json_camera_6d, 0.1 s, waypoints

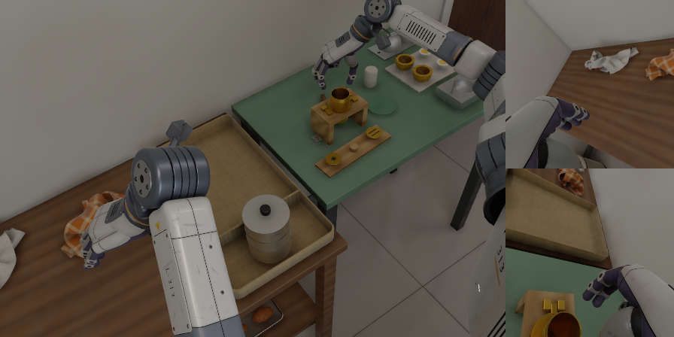R 223 -232 1241, 9 65 75, -99 10 4, 55, tips 15 12 124, 24 82 125, 6 82 125, -10 41 64, -21 39 59. L -176 122 710, 10 65 75, 99 3 -16, 96, tips 15 12 123, 21 -106 124, 4 -106 125, -13 -107 122, -28 -104 102. Base. Camera 965, -10 -65 -75
{"right": {"position": [0.223, -0.232, 1.241], "rotation": [0.046, 0.754, -0.655, -0.995, 0.096, 0.041], "gripper": 0.055, "thumb": [0.015, 0.012, 0.124], "index": [0.024, 0.082, 0.125], "middle": [0.006, 0.082, 0.125], "ring": [-0.010, 0.041, 0.064], "little": [-0.021, 0.039, 0.059]}, "left": {"position": [-0.176, 0.122, 0.710], "rotation": [0.125, -0.757, 0.641, 0.987, 0.029, -0.159], "gripper": 0.096, "thumb": [0.015, 0.012, 0.123], "index": [0.021, -0.106, 0.124], "middle": [0.004, -0.106, 0.125], "ring": [-0.013, -0.107, 0.122], "little": [-0.028, -0.104, 0.102]}, "base": [0.000, 0.000, 0.000]}

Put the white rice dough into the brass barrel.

{"right": {"position": [0.193, -0.261, 1.247], "rotation": [0.051, 0.750, -0.659, -0.994, 0.105, 0.043], "gripper": 0.056, "thumb": [0.015, 0.012, 0.124], "index": [0.024, 0.082, 0.125], "middle": [0.006, 0.082, 0.125], "ring": [-0.010, 0.041, 0.065], "little": [-0.021, 0.040, 0.059]}, "left": {"position": [-0.177, 0.122, 0.711], "rotation": [0.125, -0.757, 0.641, 0.987, 0.029, -0.159], "gripper": 0.096, "thumb": [0.015, 0.012, 0.123], "index": [0.021, -0.106, 0.124], "middle": [0.004, -0.106, 0.125], "ring": [-0.013, -0.107, 0.122], "little": [-0.028, -0.104, 0.102]}, "base": [0.000, 0.000, 0.001]}
